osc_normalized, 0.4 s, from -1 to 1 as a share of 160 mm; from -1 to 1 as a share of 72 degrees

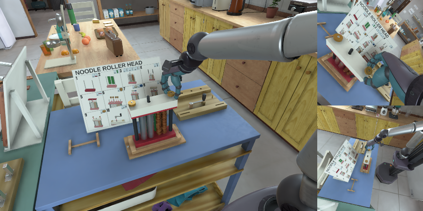R 532 124 242, -2 -2 -100, 96 28 -2, 37, tips 15 21 124, 23 72 125, 7 72 125, -10 40 66, -21 39 60. Base. Camera -16 361 645, 75 -25 -61, -34 -94 -3

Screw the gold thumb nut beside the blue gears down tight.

[0.002, 0.004, 0.004, 0.001, 0.005, 0.491, 0.24, 0.000, 0.000, 0.000, 0.000, 0.000, 0.000, 0.000, 0.000, 0.000, 0.000, 0.000, 0.000, 0.000, 0.000, 0.000, 0.000, 0.000, 0.000]
